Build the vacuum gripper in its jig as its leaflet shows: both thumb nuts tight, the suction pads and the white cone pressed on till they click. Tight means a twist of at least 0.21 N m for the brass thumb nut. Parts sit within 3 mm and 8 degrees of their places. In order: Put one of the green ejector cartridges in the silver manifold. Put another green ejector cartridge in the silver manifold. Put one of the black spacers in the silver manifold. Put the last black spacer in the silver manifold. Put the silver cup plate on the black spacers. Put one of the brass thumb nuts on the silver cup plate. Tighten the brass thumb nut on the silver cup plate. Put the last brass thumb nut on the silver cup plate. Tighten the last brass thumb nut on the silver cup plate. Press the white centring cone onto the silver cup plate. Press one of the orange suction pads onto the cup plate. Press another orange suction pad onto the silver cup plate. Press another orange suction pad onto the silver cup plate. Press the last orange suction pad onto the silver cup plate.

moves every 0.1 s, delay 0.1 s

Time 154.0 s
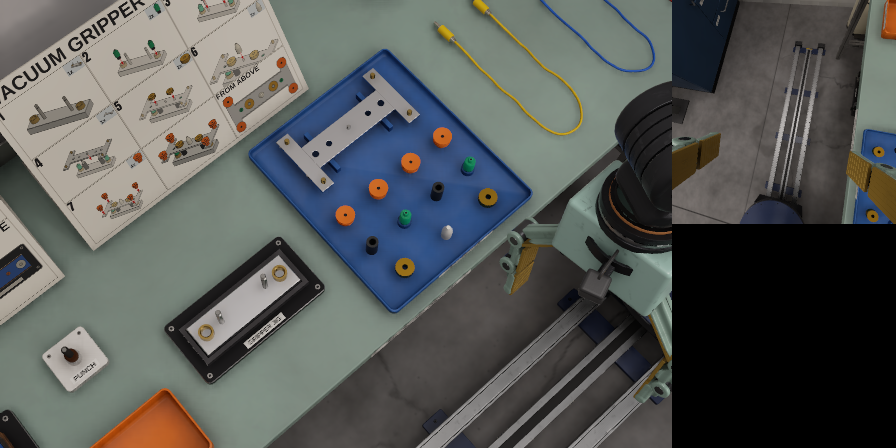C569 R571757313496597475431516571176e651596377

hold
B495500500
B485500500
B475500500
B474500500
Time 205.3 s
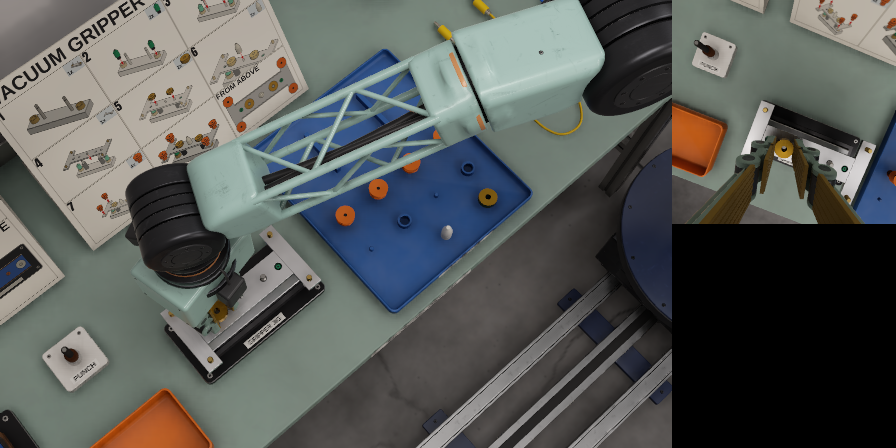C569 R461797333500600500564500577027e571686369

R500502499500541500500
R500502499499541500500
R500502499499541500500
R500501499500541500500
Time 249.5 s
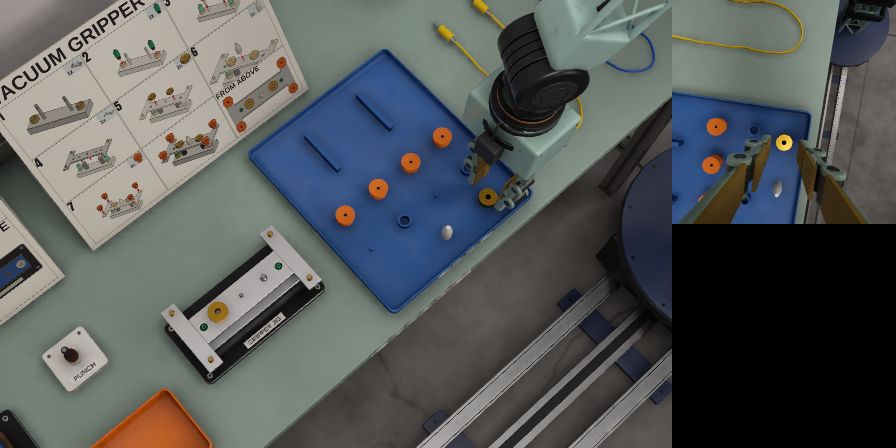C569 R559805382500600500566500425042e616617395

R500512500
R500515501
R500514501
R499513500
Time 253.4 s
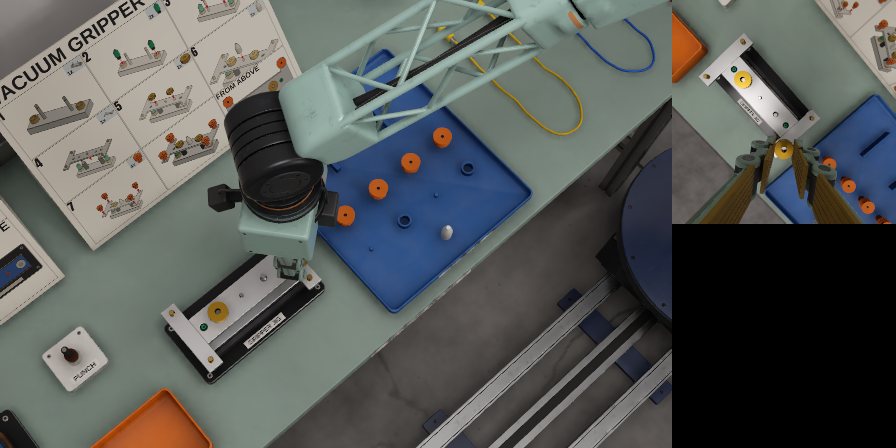C569 R486790349503600501511499599027e586653378

R489501495499489502500
hold
hold
R500500500
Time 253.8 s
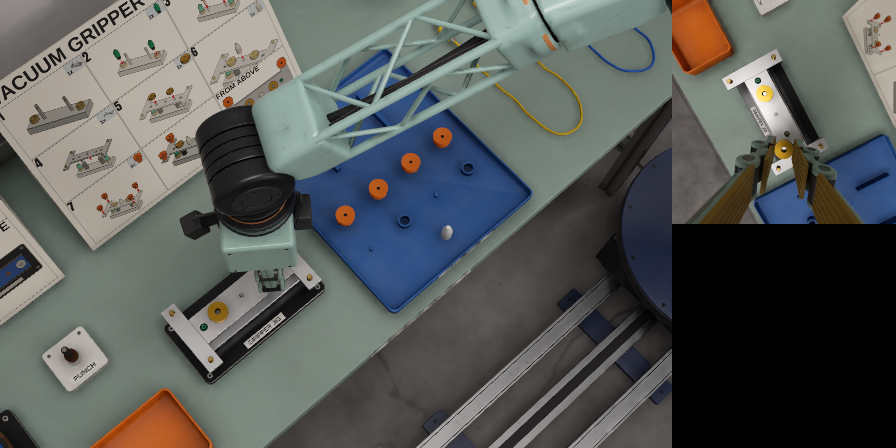C569 R480790346501600500492500600027e583658376

R499501500
R494506501500500500500
R489511501
R491513501
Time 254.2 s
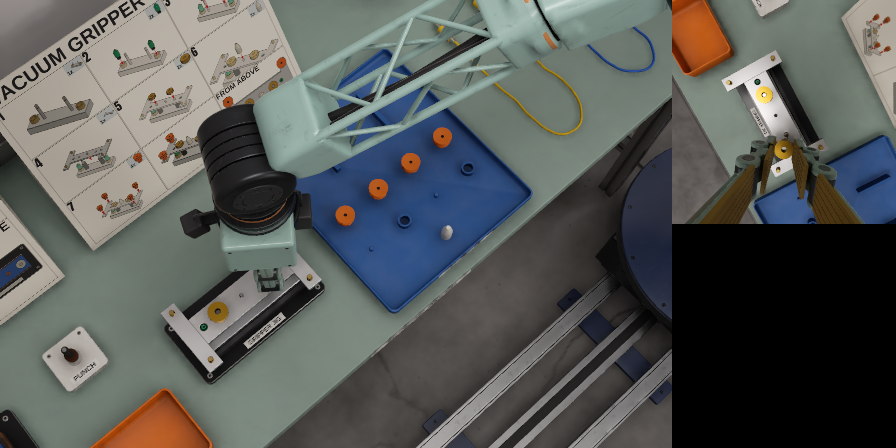C569 R479791346500600500492500600027e582659377

R495512500
R498509500
R500508500
hold
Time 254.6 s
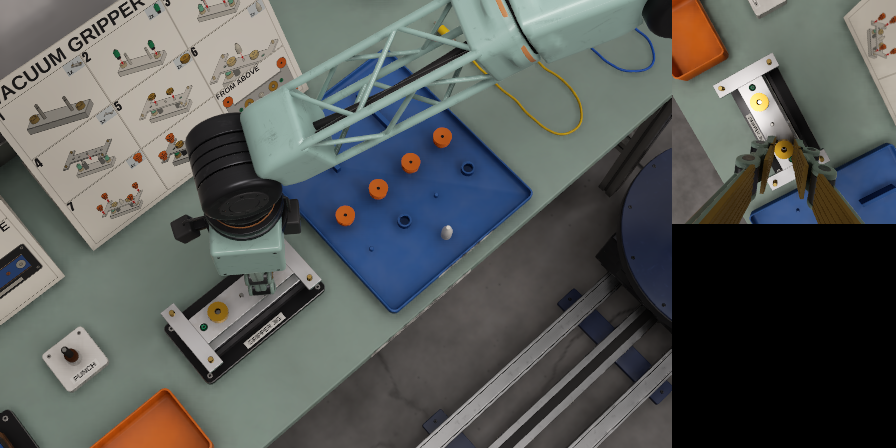C569 R476796346501600500492500600027e580664376

hold
R500502500500517500500
R500502500500534500500
R500502500500539500500
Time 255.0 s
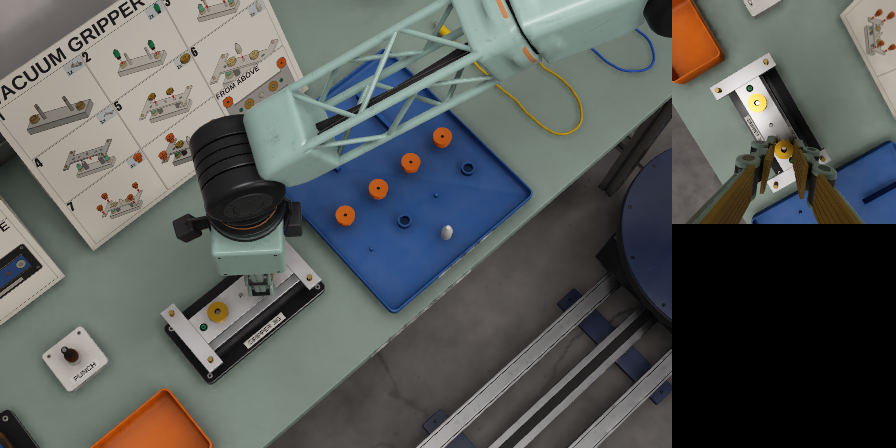C569 R476797346500600500502500600027e580663376

R500502500500539499500
R500502500500539499500
R500502500500540500500
R501502500500540500500
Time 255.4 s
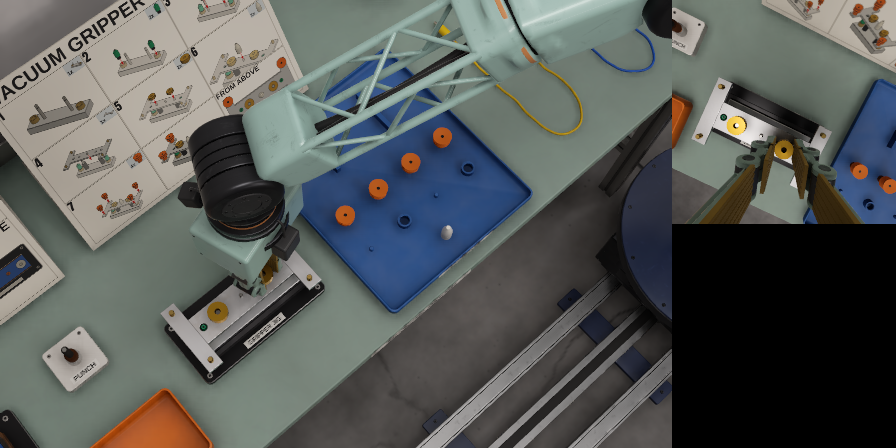C569 R476797346501600500558500581027e579664376

R501502500500540500500
R500502500500539500500
R500502500500539500500
R500502500500539499500
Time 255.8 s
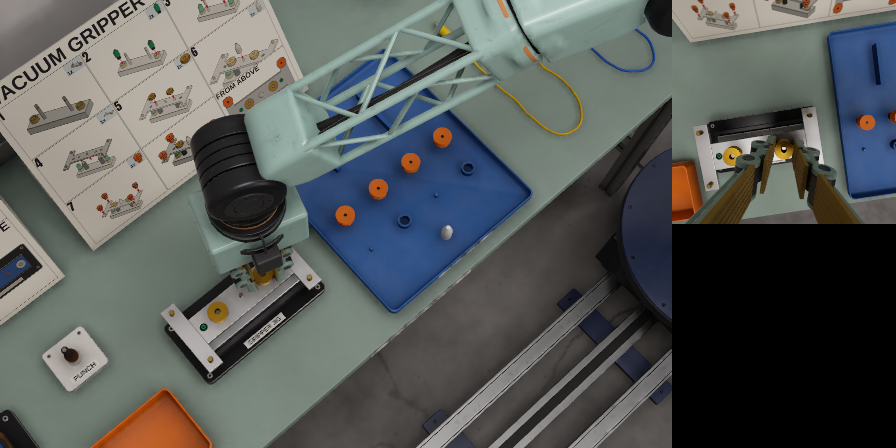C569 R476797346500600500594500534027e580663376

R500502500500539500500
R500502500500539500500
R500501500500540500500
R500501500500540499500
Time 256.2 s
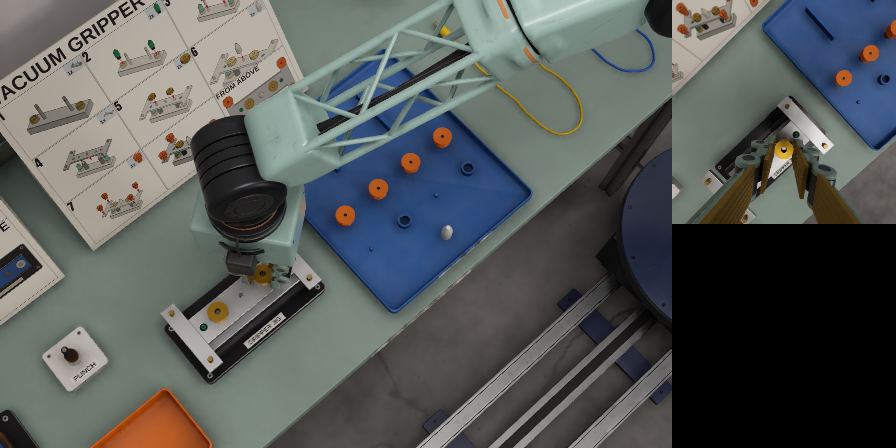C569 R476797346500600500597500474027e580663376

R500501500500539500500
R500501500500539500500
R500501500500539500500
R500501500500539500500
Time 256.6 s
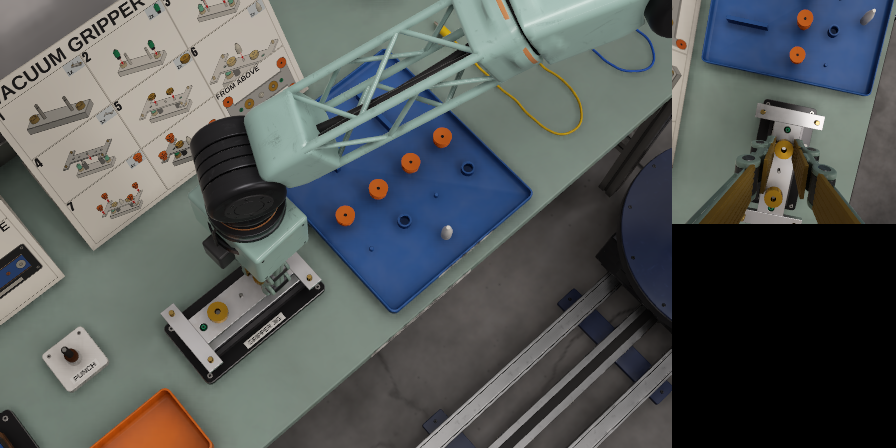C569 R477797346500600500564500424027e580664376

R500501500500539500500
R500501500499538500500
R500501500500538500500
R500501500500539500500
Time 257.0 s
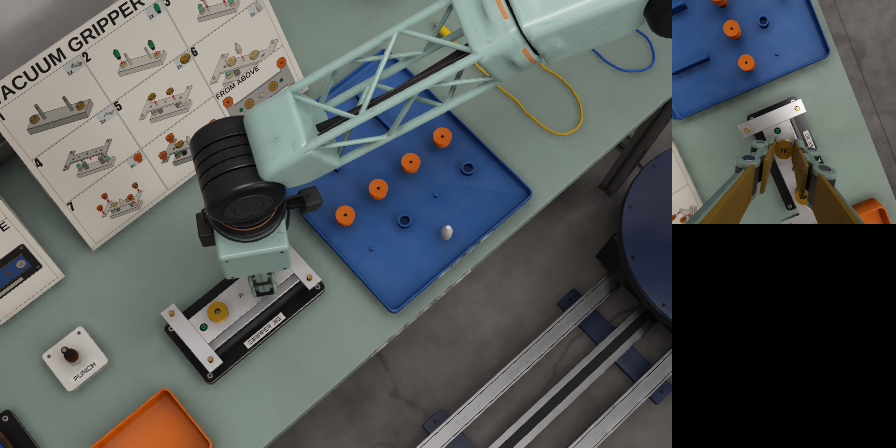C569 R477797346500600500510500400027e580663376

R500501500500539499500
R500501500499539500500
R500501500500539500500
R500501500500539500500
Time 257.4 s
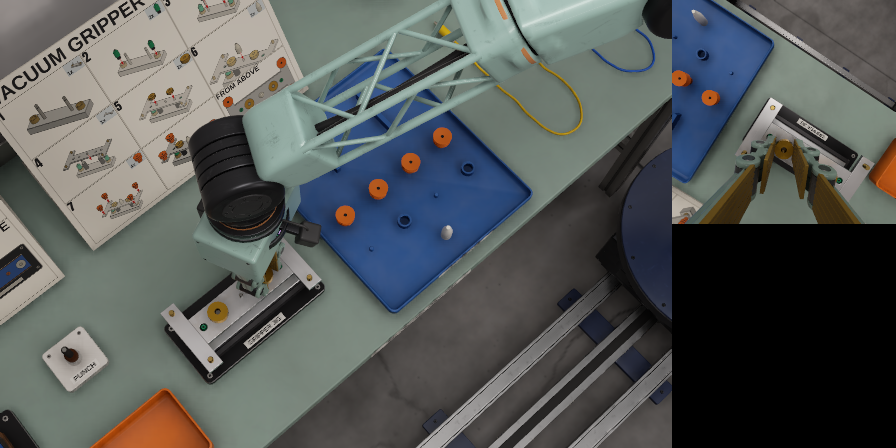C569 R477797346500600500452500412027e580664376

R500501500500539500500
R500501500500539500500
R500501500500539500500
R500501500500539500500
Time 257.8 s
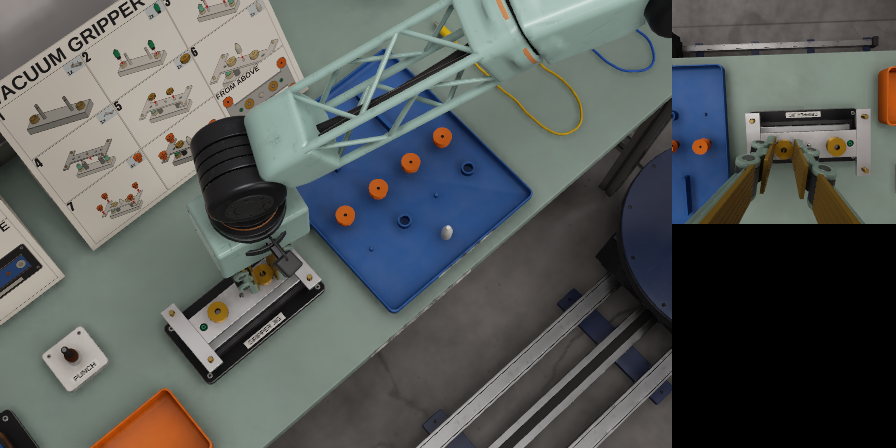C569 R477797346500600500410500456027e580664376

R500501500500539500500
R500501500500538500500
R500501500499538500500
R500501500499539500500
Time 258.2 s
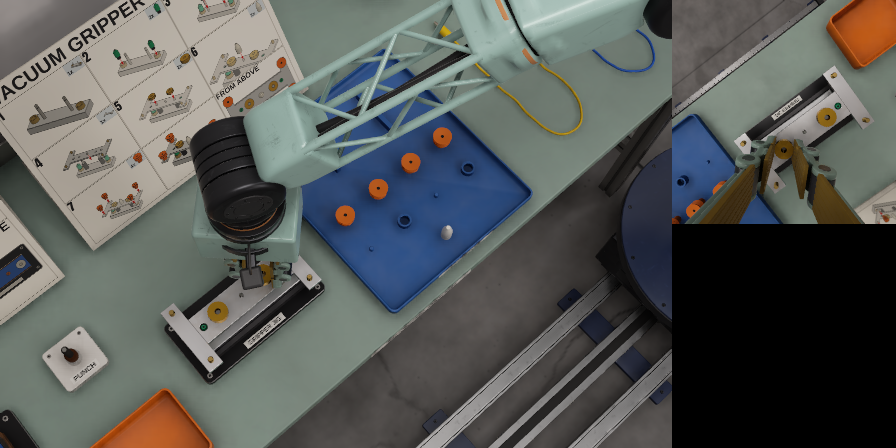C569 R476797346500600500401500514027e580664376

R500501500500539500500
R500501500500539499500
R500501500500539499500
R500501500500536500500
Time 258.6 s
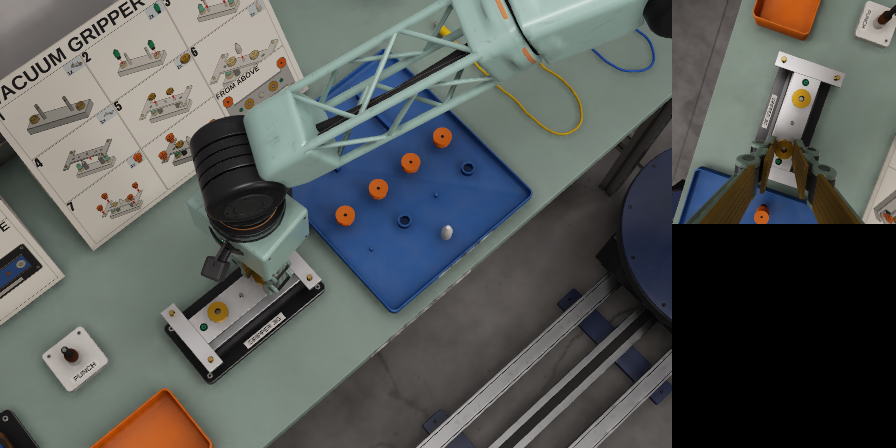C569 R476797346500600500427500568027e580664376

R500501500500522500500
R500500500500507500500
hold
hold
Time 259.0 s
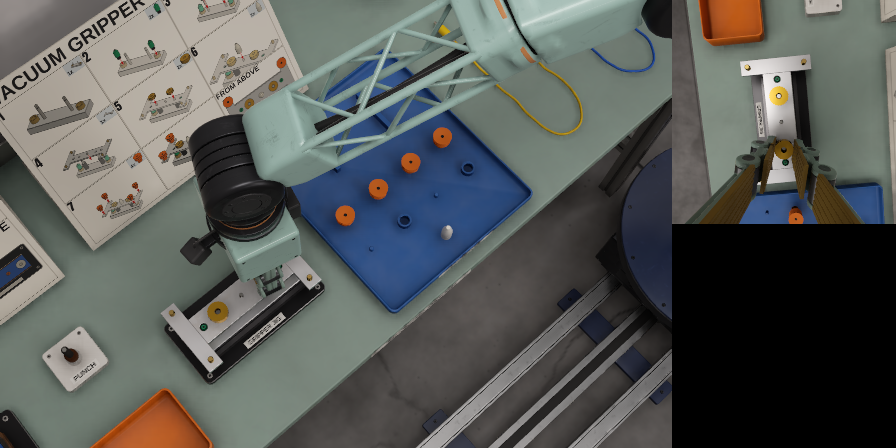C569 R476797346500600500454500589027e580664376

R500501500500500500510
R500501500500500500509
hold
hold
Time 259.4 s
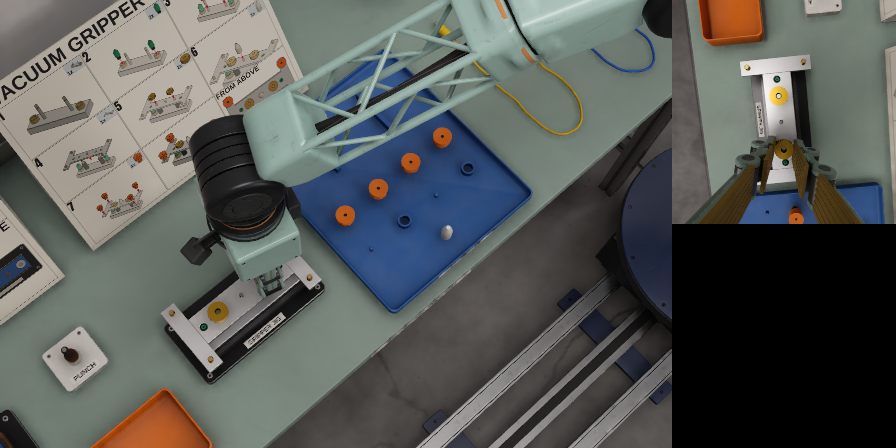C569 R476798346500600500454500589032e580664377

R500499500500498500500
R500499500500492500500
R500500500500484500500
R500501500500473500500
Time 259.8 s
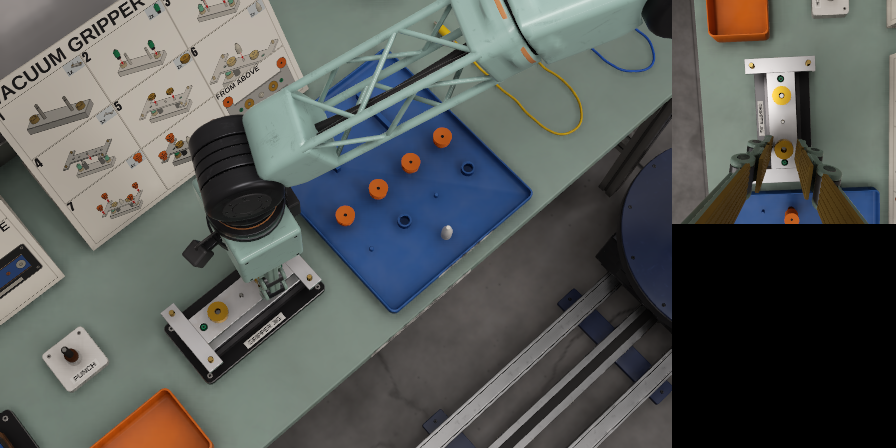C569 R476797346500600500447500585036e580664377

R500501500500465500500
R500500500500461500500
R500500500500460500500
R500500500500461500500
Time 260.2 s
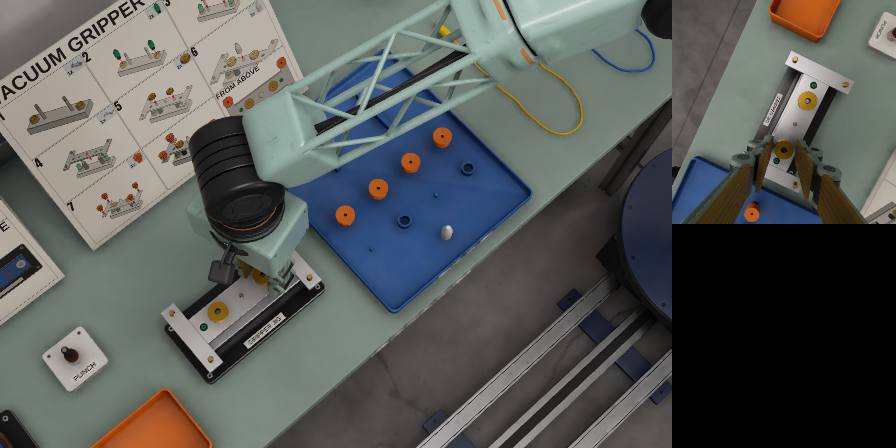C569 R476798346500600500411500545036e579664376

R500500500500461500500
R500500500500461500500
R500500500500461500500
R500500500500461500500
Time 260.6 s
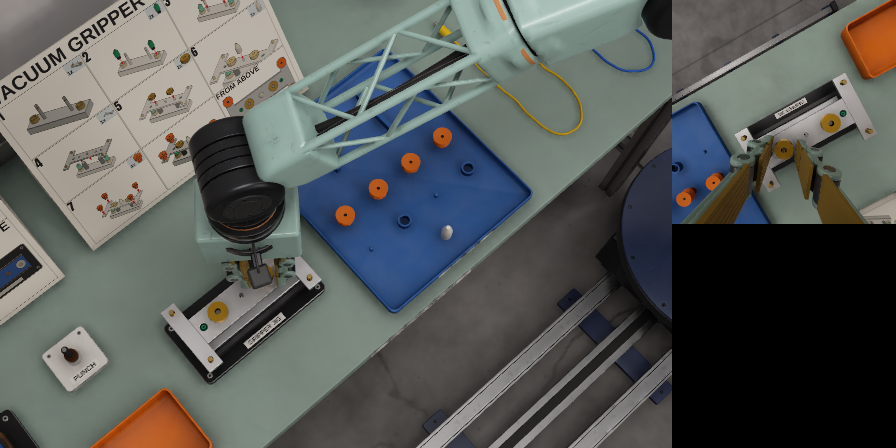C569 R476798346500600500401500486036e579664376

R500500500500461500500
R500500500500461500500
R500500500500461500500
R500500500500461500500
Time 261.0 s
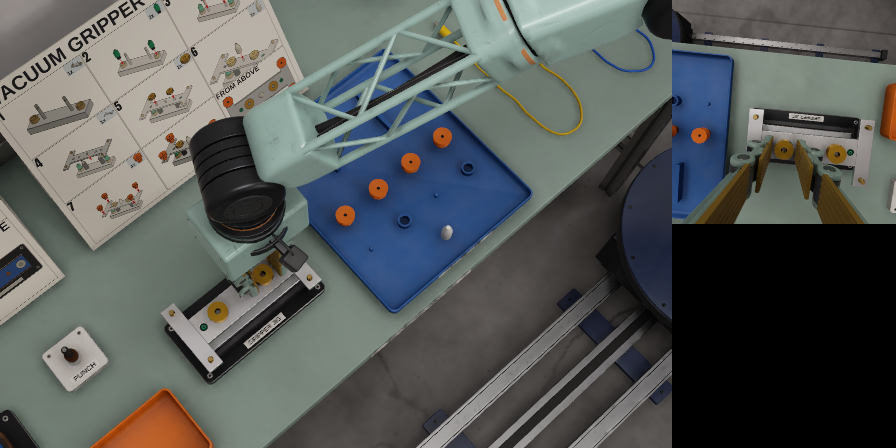C569 R476798346500600500427500432036e580664376

R500500500500461500500
R500500500500460500500
R500500500500461500500
R500500500500461500500
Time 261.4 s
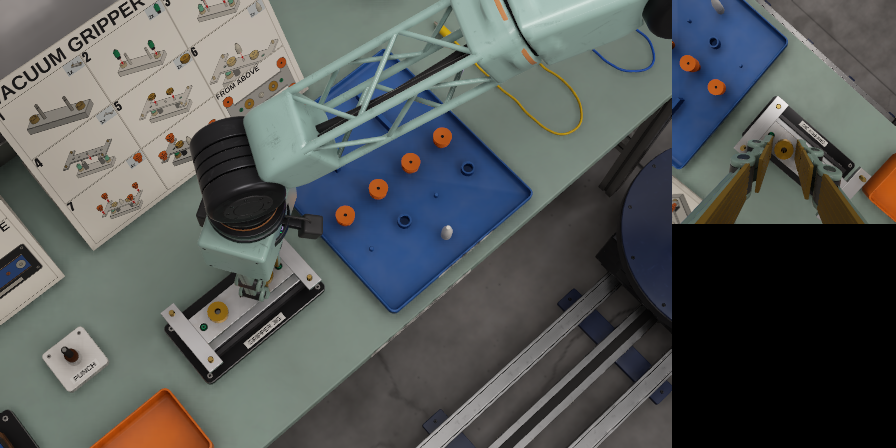C569 R477798346500600500479500402036e580664376

R500500500500461500500
R500500500500461500500
R500500500500461500500
R500500500500461500500
